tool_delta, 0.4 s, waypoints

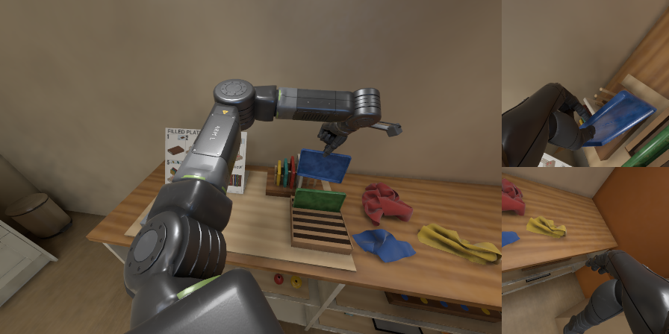R 528 301 1, 0 100 0, 86 0 51, 96, tips 15 -12 123, 21 106 124, 4 106 125, -13 107 122, -28 104 102. L 264 318 517, -24 96 11, -33 3 -94, 2, tips 15 -35 124, 16 -59 125, 7 -45 63, -10 -42 56, -22 -42 51. Base. Head 60 36. Camera 613, -1 59 80, 100 2 0

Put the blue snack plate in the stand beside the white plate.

R500500499500500500500 L480467487515501554498t501487496i502512496m500500500r500500500l500500500 B500500500
